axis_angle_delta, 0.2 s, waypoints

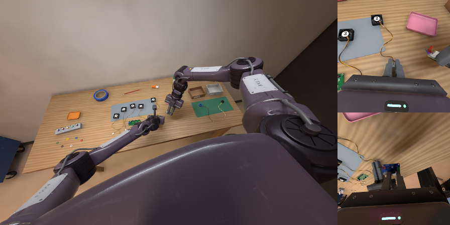R 474 -198 91, -23 44 -87, -80 -59 -8, 14. L 517 -126 16, 55 -33 -77, -52 -86 0, 8. Camera 119 -30 756, 47 -21 -86, -41 -91 0

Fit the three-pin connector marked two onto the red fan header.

right position: 0.2 0.0 0.0; rotation: 0.63 -0.34 0.70 3.2; gripper: 0.0
left position: 0.1 0.1 1.5; rotation: -0.85 -0.09 -0.51 1.0; gripper: 0.0
